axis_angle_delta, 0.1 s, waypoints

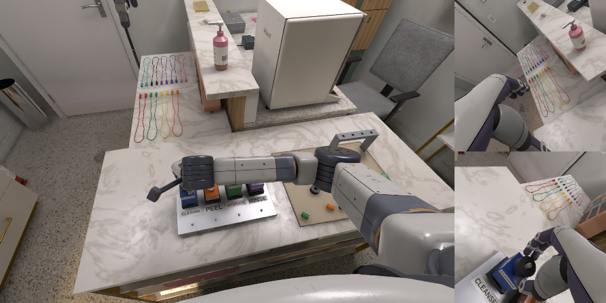R 467 47 125, 0 -1 -100, 93 36 0, 37, tips 15 21 125, 25 73 125, 7 73 126, -10 42 57, -22 41 52. L 619 80 560, 0 0 -100, -100 0 0, 96, tips 15 12 123, 21 -106 124, 4 -106 125, -13 -107 122, -28 -104 102. Base. Camera 124 -16 688, 62 -13 -77, -20 -98 0

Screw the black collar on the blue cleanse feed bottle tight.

right position: -0.1 0.1 0.0; rotation: 0.00 0.02 1.00 29.3; gripper: 4.0; thumb: 0.0 -0.2 0.0; index: -0.1 0.0 0.0; middle: 0.0 0.0 0.0; ring: 0.0 -0.2 0.5; little: 0.1 -0.1 0.5
left position: 0.0 0.0 0.0
base: 0.0 -0.1 0.0
